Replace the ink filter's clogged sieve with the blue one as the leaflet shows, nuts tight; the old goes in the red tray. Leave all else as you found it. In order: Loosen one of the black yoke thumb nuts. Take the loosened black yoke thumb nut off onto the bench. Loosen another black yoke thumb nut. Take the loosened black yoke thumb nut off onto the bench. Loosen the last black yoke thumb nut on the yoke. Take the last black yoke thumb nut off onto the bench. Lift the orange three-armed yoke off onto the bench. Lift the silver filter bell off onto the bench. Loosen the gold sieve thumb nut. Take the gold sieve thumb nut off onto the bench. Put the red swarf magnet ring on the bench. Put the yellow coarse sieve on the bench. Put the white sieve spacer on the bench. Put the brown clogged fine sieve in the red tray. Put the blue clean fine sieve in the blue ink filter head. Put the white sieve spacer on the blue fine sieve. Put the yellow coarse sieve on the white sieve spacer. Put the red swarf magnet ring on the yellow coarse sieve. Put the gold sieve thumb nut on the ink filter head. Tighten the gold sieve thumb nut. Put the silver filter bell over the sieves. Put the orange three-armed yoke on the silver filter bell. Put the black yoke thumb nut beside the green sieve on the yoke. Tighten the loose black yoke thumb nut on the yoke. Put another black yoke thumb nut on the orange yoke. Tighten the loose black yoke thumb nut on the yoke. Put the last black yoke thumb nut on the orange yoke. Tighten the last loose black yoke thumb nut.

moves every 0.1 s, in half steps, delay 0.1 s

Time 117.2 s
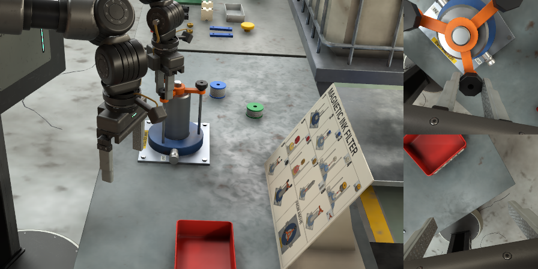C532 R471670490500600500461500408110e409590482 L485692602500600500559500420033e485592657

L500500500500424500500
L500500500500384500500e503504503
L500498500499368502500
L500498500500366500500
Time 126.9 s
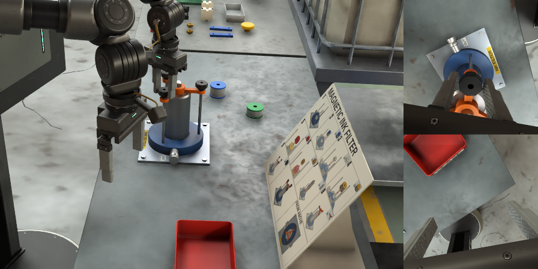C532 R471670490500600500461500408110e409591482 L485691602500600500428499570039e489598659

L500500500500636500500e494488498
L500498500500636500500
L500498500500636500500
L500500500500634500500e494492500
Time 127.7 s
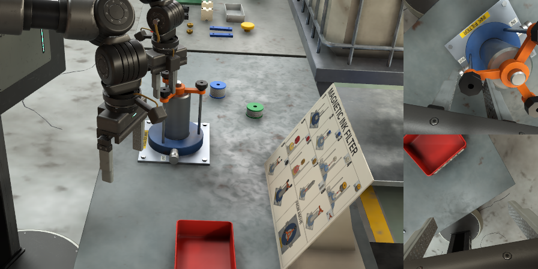C532 R471671490500600500461500408110e409591482 L485691602500600500584500555039e487595658

L500500500500636500500e493488499
L499500502499636502500
L500500500500636500500e493488499
L500500500500634500500
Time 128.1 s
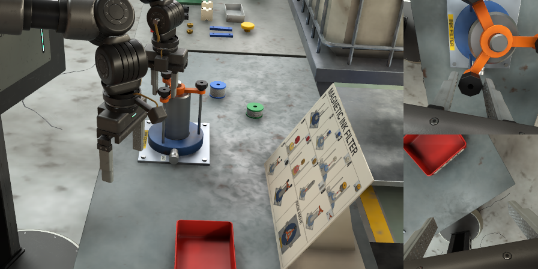C532 R471671490500600500461500408110e409591482 L485691602500600500595500468039e486593658

L500500500500608500461
L499500502500562500500
hold
L500500500
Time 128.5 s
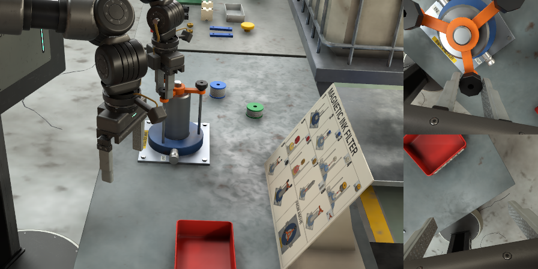C532 R471671490500600500461500408110e409590482 L485691602500600500560500420032e485592657

L500500500500474500500
L500500500500426500500e500500500
L500500500500384500500
L500500500500366500500
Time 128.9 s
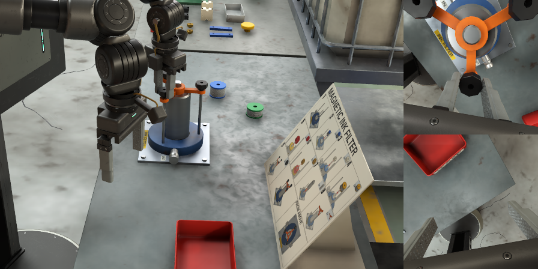C532 R471671490500600500461500408110e409591482 L485691602500600500580500441032e485592657

L500500500500364500500e506508502
L500500500500364500500
L500500500500364500500
L500500500500364500500e506508502
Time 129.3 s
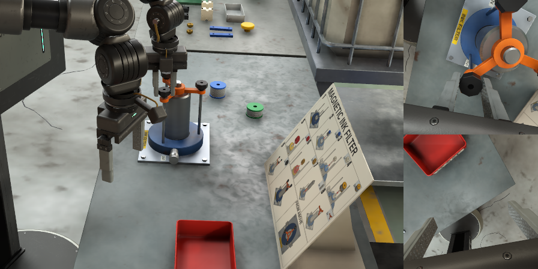C532 R471670490500600500461500408110e409591482 L485691602500600500597500526032e486593658

L500500500500364500500
L500500500500364500500
L500500500500364500500e505506504
L500500500498364499500
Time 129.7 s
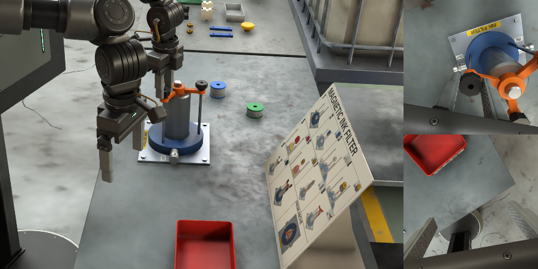C532 R471670490500600500461500408110e409590482 L485691602500600500541500591032e487595658

L500500500498362499500
L500500500500364500500e506508505
L500500500500364500500
L500500500500364500500
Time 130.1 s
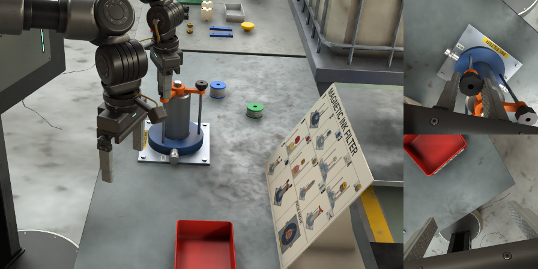C532 R471671490500600500461500408110e409591482 L485691602500600501453500589032e488597658

L500500500500364500500e506508505
L500500500498366499500
L500500500498364499500
L500500500498364499500e505508504
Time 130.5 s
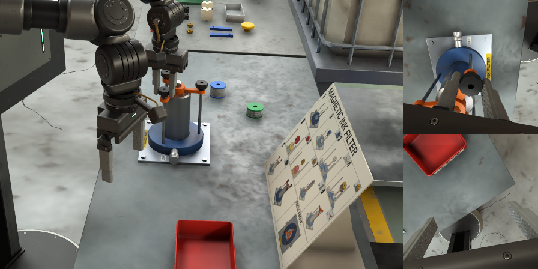C532 R471670490500600500461500408110e409590482 L485691602500600501402500519032e489598659

L500500500498364499500
L500500500500364500500
L500500500500392500500e503504503
L500500500500438500500
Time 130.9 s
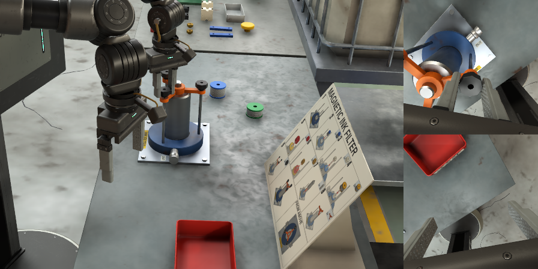C532 R471671490500600500461500408110e409591482 L485691602499600500424499435032e490600660

hold
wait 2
L500500500500500500510
L500500500500500500507
hold
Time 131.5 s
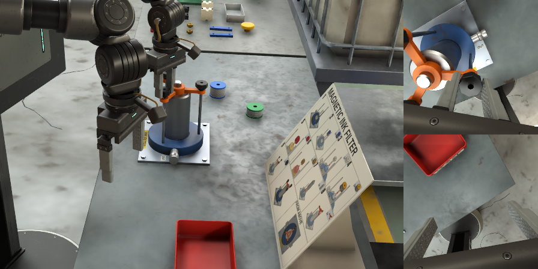C532 R471671490500600500461500408110e409590482 L485691602499600500436499424032e490600660

hold
L499500502500526500500
L499498502500574500500
L500498500498614499500
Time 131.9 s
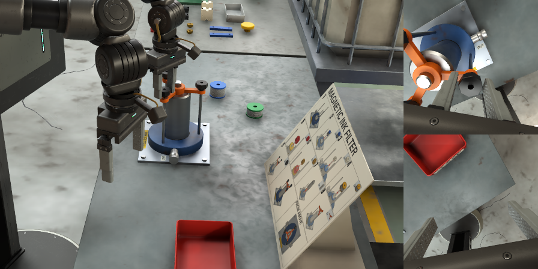C532 R471671490500600500461500408110e409590482 L485691602499600500432499426039e490600660

L500500500498632499500e493490496
L500500500500636500500
L500500500501634498500
L500500500500634500500e494490495
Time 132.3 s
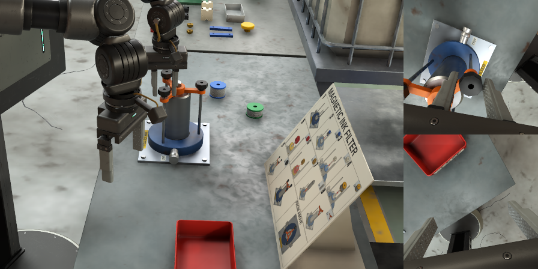C532 R471671490500600500461500408110e409591482 L485691602500600500400500497039e490599659

L500500500500634500500
L500500500500636500500
L500498500500636500500e494490498
L500500500500634500500
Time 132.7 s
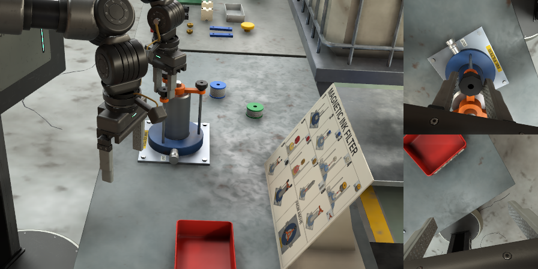C532 R471670490500600500461500408110e409590482 L485691602500600500435500576039e489597659

L500498500500634500500
L500500500500636500500e493490499
L500500500500634500500
L500500500500634500500
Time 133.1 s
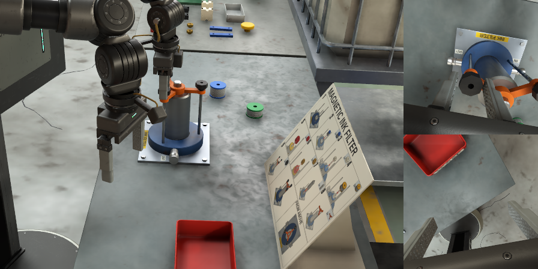C532 R471671490500600500461500408110e409590482 L485691602500600500518500598039e488596658

L500500500500632500500e494490500
L500500500500634500500
L499500502500634500500
L499500502500634500500e494490500
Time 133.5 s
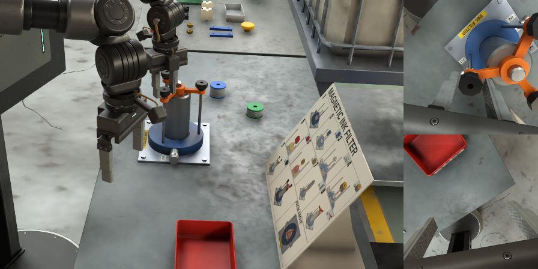C532 R471670490500600500461500408110e409591482 L485691602500600500588500547039e486594658

L500500500499636502500
L500498500500634500500
L500498500500634500500e494490498
L500500500500608500461
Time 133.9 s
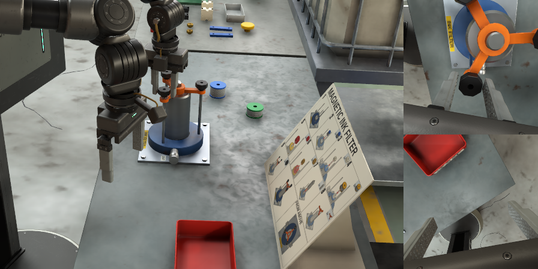C532 R471670490500600500461500408110e409590482 L485691602500600500592500462039e486593658

L500500500500562500500
hold
hold
L500500500500472500500
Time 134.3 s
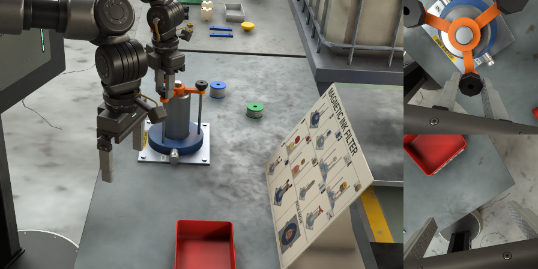C532 R471671490500600500461500408110e409590482 L485691602500600500563500423033e485591657

L500500500500426500500
L500498500500386500500e503504503
L500498500500368500500
L500498500500364500500
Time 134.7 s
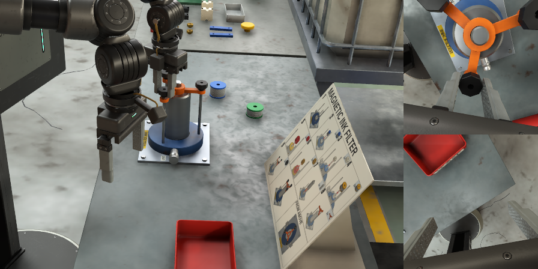C532 R471671490500600500461500408110e409590482 L485691602500600500588500453033e486592658

L500498500500364500500e505506504
L500498500500364500500
L500498500500364500500
L500498500500364500500e503506503
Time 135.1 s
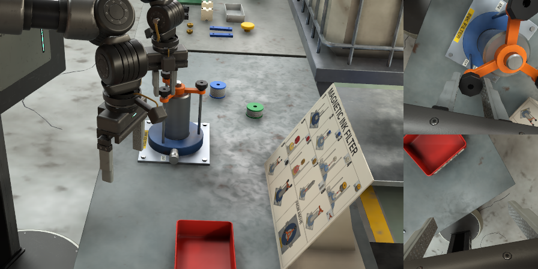C532 R471670490500600500461500408110e409590482 L485691602500600500592500540033e486594658

L500498500500366500500
L500496500500364500500
L500496500500364500500e503506503
L500496500500364500500
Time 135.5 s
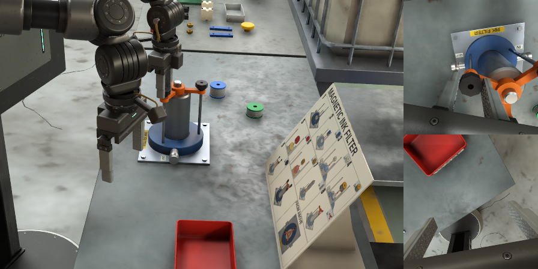C532 R471671490500600500461500408110e409591482 L485691602500600500526500596033e488596659

L502496501500364500500
L502496501500364500500e503504503
L502496501501364498500
L502496501501364498500
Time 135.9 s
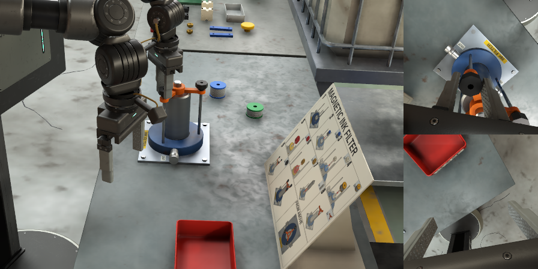C532 R471670489500600500461500408110e409591482 L485691602500600500441500581033e489597659

L502494501500364500500
L502494501500366500500e503504503
L500494500500366500500
L500494500500364500500
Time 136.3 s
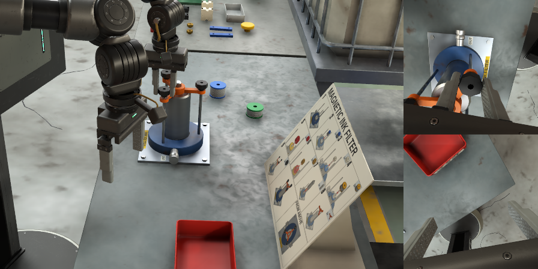C532 R471671490500600500461500408110e409590482 L485691602500600500400500505033e490599660

L499494502500364500500e500504503
L499494502500390500500
L499494502500440500500
L500498500500480500500
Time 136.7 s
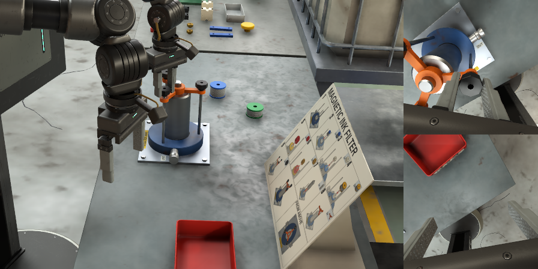C532 R471671490500600500461500408110e409591482 L485690602500600500431500428033e490600660

hold
hold
L500476500500506500500
L501454496500516500500
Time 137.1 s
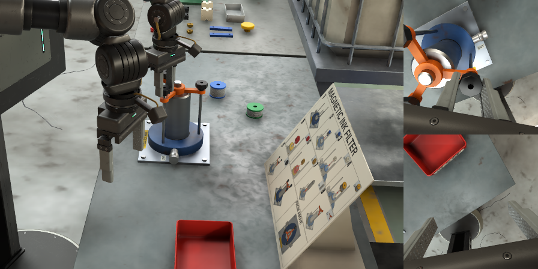C532 R471671490500600500461500408110e409591482 L485690602500600500438500422033e490600660

L507444477500552500500
L515460452500590500500e480468456
L529490419501614498500e486484419
L540524397501620498500e492504391
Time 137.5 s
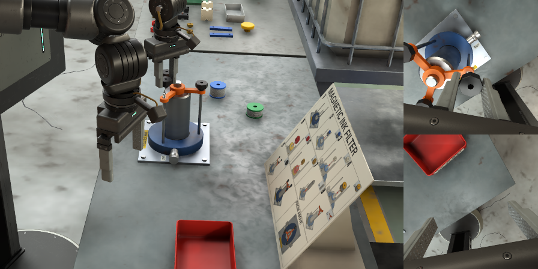C532 R471670490500600500461500408110e409590482 L486682598499600500417499444033e487595658

L542554385500620500500e495526378
L542570388500620500500e494536380
L540580397498620499500e491546383
L538588403498620499500e487552387
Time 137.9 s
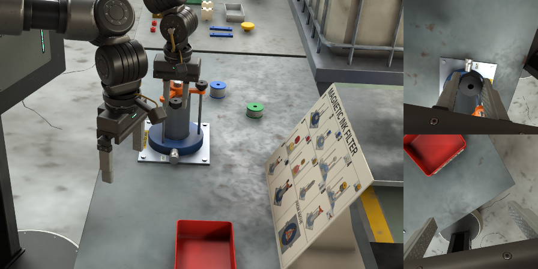C532 R471671489500600500461500408110e409591482 L494689578499600501402499520033e486598636

L535596408498620499500e486564392
L533602411498620499500e492588403
L529612422497620497500e502612419
L526618435498620499500e504630432
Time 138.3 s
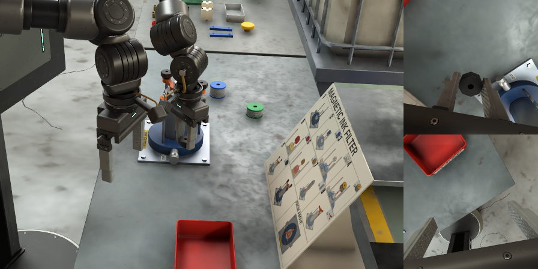C532 R471670490500600500461500408110e409590482 L501706560499600501446499584033e483610614

L518620452498620499500e502630446
L512614468498614499500e497618460
L505592483498580499500e499592477
L502564494498542499500
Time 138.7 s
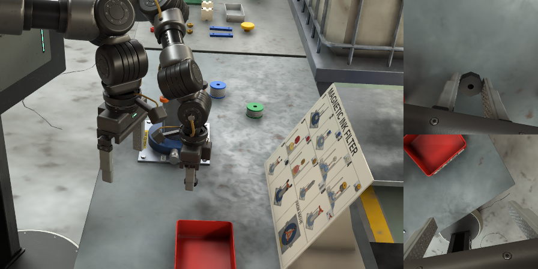C532 R471671490500600500461500408110e409591482 L505729549500600500522500598033e483634603

L500532500500514500500
hold
L499502502
L499500502500500500500
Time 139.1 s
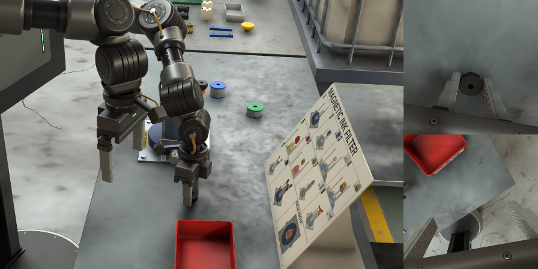C532 R471671490500600500461500408110e409590482 L505737548500600500540500592033e483642601

hold
L502500501500500500511
hold
hold
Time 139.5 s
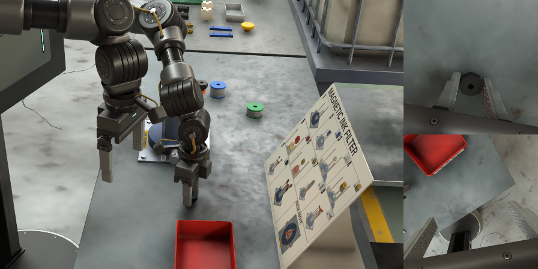C532 R471671490500600500461500408110e409590482 L505737549500600500540500592033e483641601

hold
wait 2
L500488500
L500464500
L501430508500520500500
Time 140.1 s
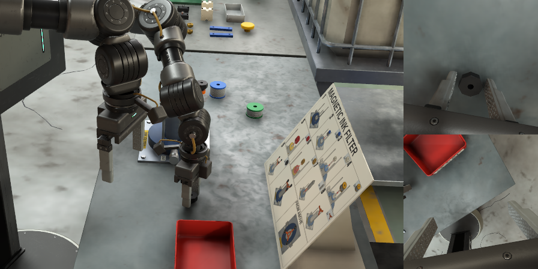C532 R471671490500600500461500408110e409590482 L505737549500600500540500592044e483641601

L500400521500554500500
L501384544500586500500
L504382565500600500500
L507386583500604500500
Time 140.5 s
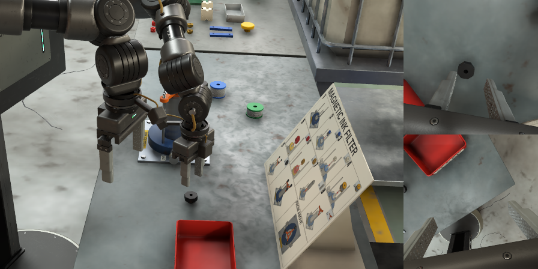C532 R471671489500600500461500408110e409590482 L506720552501600500565500576044e485626607

L506394593502604501500
L508398600502606501500e501402602
L507404604502606501500e497414606
L507410610502606501500e497430612
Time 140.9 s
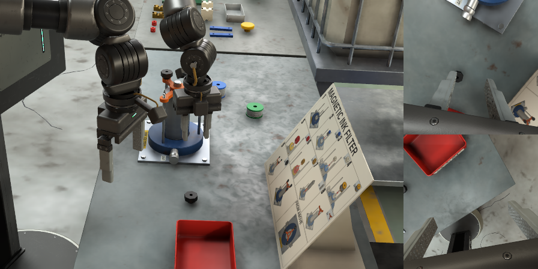C532 R471671490500600500461500408110e409590482 L507699569501600500598499518044e486605624

L507416616502604501500e495440615
L508424619502604501500e492450618
L509432623502604501500e491462620
L508450624502606501500e488472614
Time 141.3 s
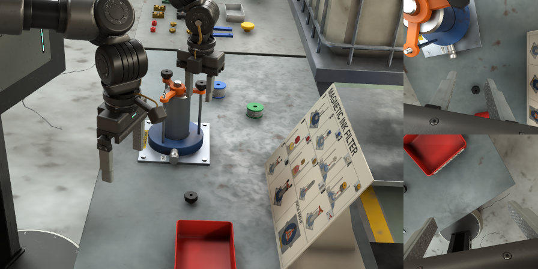C532 R471670490500600500461500408110e409590482 L508683590501600499587499451044e485592646

L508472621502606501500
L506510599502598501500
L506554563502584501500
L503580530503558500500e533548521
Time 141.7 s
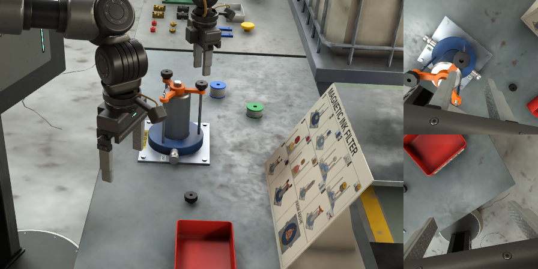C532 R471670490500600500461500408110e409591482 L509677612500600499536499407044e482588667

L502582510503530500500e539556507
L502558501
hold
L497506500
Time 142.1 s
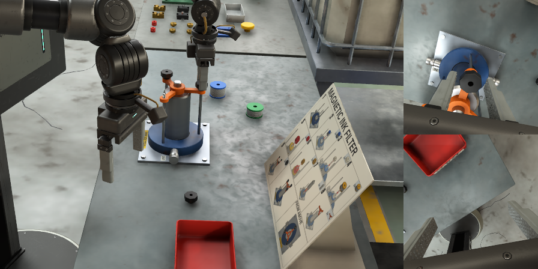C532 R471671489500600500461500408110e409590482 L510691616500600500510500400044e488597670

hold
hold
L500500500499500502460
L502500501499500502460
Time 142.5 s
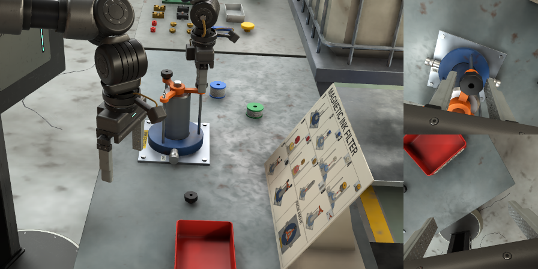C532 R471670490500600500461500408110e409590482 L509692616500600500510500401044e488598669

L500500500500500500460
L500500500500500500460
hold
hold
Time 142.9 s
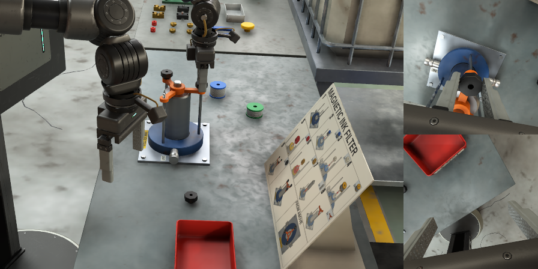C532 R471671490500600500461500408110e409590482 L510692616500600499510499401033e488598670

L499500502500492500500
L499500502500454500500
L500500500500408500500
L500500500500382500500
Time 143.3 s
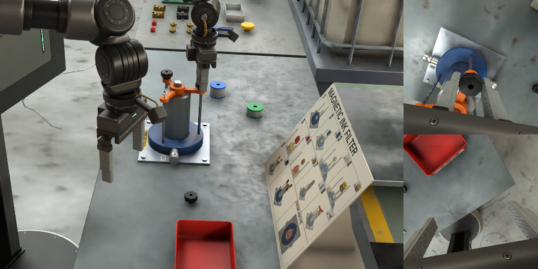C532 R471671490500600500461500408110e409590482 L510692616500600499528500404033e489598670

L500498500500374500500
L500498500500374500500e506512502
L500498500500372500500
L500500500500372500500
